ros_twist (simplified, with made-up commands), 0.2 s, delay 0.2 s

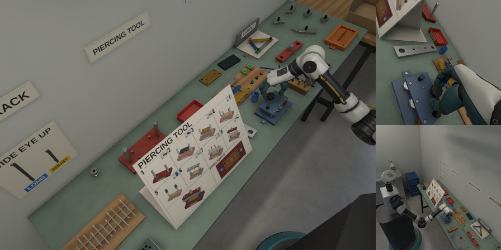R 555 -404 74, -1 0 -100, 86 50 -1, 37, tips 15 21 124, 24 73 125, 6 72 125, -9 39 64, -22 39 59. Base. Camera 397 401 917, 35 -46 -82, -82 -58 -2

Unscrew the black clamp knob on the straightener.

twist: {linear: {x: 0.003, y: -0.002, z: -0.002}, angular: {x: 0.00, y: 0.00, z: -2.01}}
gripper: {position: 0.036}
thumb: {thumb_x: 0.000, thumb_y: 0.000, thumb_z: 0.000}
index: {index_x: 0.000, index_y: 0.000, index_z: 0.000}
middle: {middle_x: 0.000, middle_y: 0.000, middle_z: 0.000}
ring: {ring_x: 0.004, ring_y: 0.005, ring_z: -0.002}
little: {little_x: 0.000, little_y: 0.000, little_z: 0.000}
cmd_vel: {linear: {x: 0.000, y: 0.000}, angular: {z: 0.00}}
